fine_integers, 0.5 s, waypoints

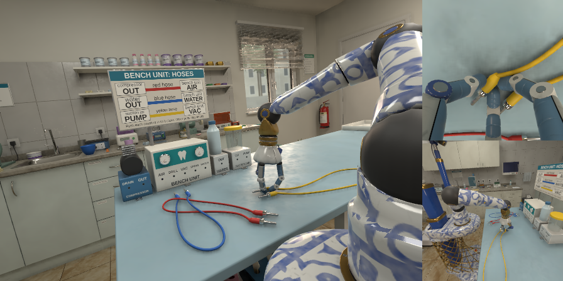R 464 -121 15, 2 13 -99, -99 16 0, 14, tips 0 -17 146, 12 9 145, -11 8 147. Base. Camera -29 306 299, 89 -43 -16, -45 -88 -12
46404,-12109,1464,-19727,23177,1296,1425,0,-1747,14610,1162,909,14517,-1068,767,14746,0,0,0

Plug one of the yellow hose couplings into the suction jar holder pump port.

46409,-12284,1941,-19715,23238,1351,4236,0,2052,11830,-2791,-1614,10370,3087,-1756,10077,7,-5,-3
